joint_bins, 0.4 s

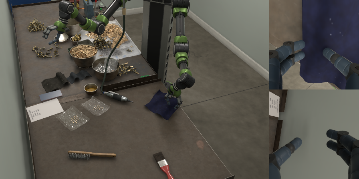R joints 14 57 82 0 -112 0, 827 -408 402, 89 -22 -39, 38 -9 92, 45, tips 0 -32 145, 12 31 146, -12 31 146. L joints 22 48 49 36 -112 65, 685 404 40, 7 2 -100, -17 -98 -4, 33, tips 0 25 145, 12 -25 146, -12 -25 146. Torso joints 510. Camera 2031 684 1286, -71 -29 -64, -40 92 2

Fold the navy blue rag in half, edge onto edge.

128 128 128 128 128 128 92 128 128 128 128 128 128 128 128 128 128 140 98 127 134 124 72 128 128 128 128 128 128 128 128 128 128
